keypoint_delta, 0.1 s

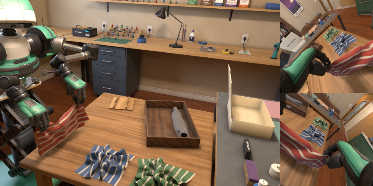R -383 523 752, 8 100 -3, 90 -8 -42, 0, tips 15 42 123, 23 54 125, 5 52 124, -10 43 56, -22 42 51. L -282 497 940, 8 100 -4, -89 9 46, 0, tips 15 -42 123, 24 -53 125, 6 -53 124, -10 -43 56, -22 -42 51. Base. Camera 1425, 2 42 91, 100 -4 0

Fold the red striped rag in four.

Rt502516493i498490496m500493497r499499500l501499500 Lt502485494i498509497m500507496r500501501l501501500 B500500500
